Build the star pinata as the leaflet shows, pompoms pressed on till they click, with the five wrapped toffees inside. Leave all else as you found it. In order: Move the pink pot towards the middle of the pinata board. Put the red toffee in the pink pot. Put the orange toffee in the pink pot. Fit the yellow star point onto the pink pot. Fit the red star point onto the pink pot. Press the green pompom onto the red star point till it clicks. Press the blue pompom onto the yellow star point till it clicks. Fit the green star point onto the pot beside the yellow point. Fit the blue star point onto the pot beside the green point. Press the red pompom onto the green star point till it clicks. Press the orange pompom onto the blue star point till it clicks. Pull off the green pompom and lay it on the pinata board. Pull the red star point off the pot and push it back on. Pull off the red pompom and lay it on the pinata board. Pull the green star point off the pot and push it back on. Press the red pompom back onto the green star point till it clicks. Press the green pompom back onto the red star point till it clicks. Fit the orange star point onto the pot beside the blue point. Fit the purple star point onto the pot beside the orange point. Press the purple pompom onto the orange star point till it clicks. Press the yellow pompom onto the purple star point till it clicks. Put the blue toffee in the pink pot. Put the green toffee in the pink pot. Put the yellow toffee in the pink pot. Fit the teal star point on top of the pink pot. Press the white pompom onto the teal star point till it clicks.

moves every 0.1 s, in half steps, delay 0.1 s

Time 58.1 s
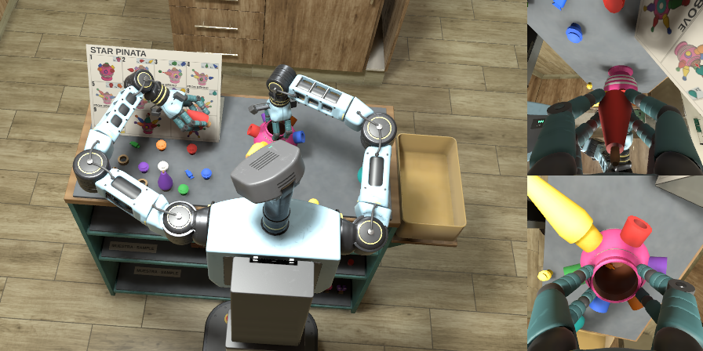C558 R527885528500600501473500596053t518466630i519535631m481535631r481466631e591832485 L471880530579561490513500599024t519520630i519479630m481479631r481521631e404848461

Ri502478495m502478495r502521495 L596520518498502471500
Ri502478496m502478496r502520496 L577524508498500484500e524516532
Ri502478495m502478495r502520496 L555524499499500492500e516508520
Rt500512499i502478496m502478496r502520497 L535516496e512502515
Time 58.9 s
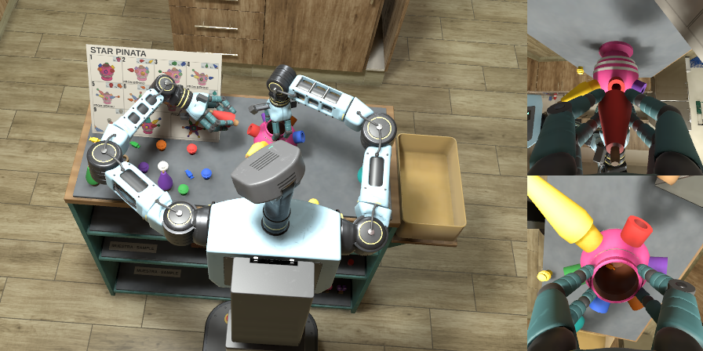C558 R527885528500600501473499596053t519466631i519536631m481536631r481466631e591832485 L489884533587547487515500599024t519520630i519479630m481479631r481521631e410852470

Ri502478496m502478496r502520496
Ri502478496m502478496r502520496
Ri502478496m502478496r502520496
Ri502478496m502478496r502520496 L506500498
Ri502478496m502478496r502520496 L514504497
Ri502478496m502478496r502520496 L525510497
Ri502478496m502478496r502520496 L535516498
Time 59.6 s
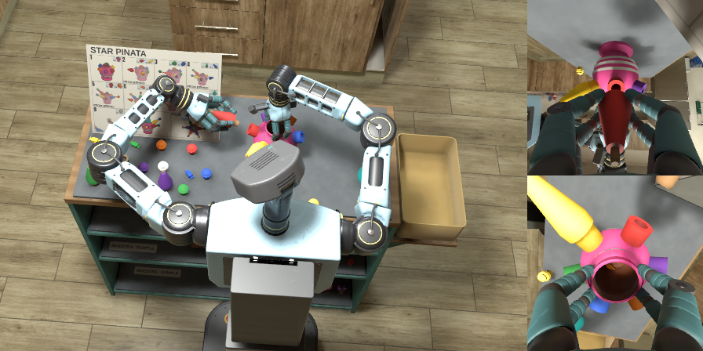C558 R527885528500600501473499596053t519466631i519536631m481536631r481466631e591832485 L490885533587547487515500599024t519520630i519479630m481479631r481521631e410852471

Ri502478496m502478496r502519496 L541518496499500498500
Ri502478496m502478496r502519496 L538518495
Ri502478496m502478496r502519496 L534514494
Ri502478495m502478495r502519496 L524510496
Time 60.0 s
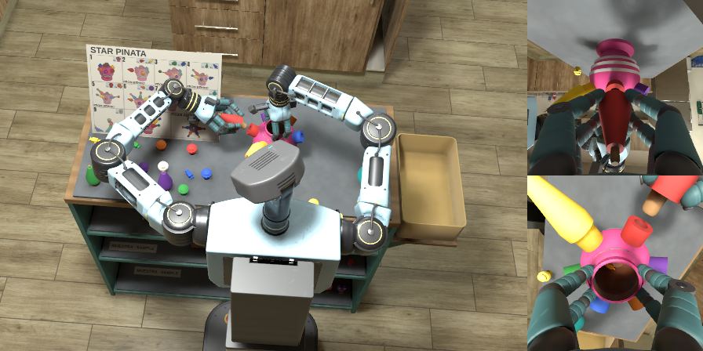C558 R527885528500600501473499596053t519466631i519536631m481536631r481466630e591832485 L496888533588546487515500599024t519520630i519479630m481479631r481521631e412853473

Ri502478495m502478495r502519496 L518508496
Ri502478496m502478496r502519496 L516506496
Ri502478496m502478496r502519496 L515504495
Ri502478496m502478496r502519496 L515504495
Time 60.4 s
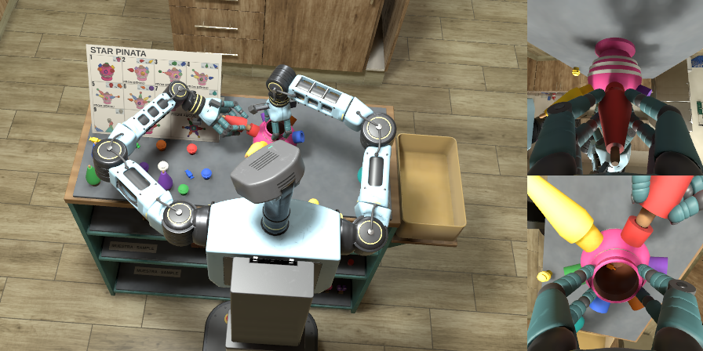C558 R527885528500600501473499596053t519467631i519536631m481536631r481467630e591832485 L499889533588546487515500599024t519520630i519479630m481479631r481521631e413854473

Ri502478496m502478496r502519496 L513504495
Rt499511498i502478496m502478496r502519496 L516506496
Ri502478495m502478496r502519496 L514506497
Ri502477495m502478496r502519496
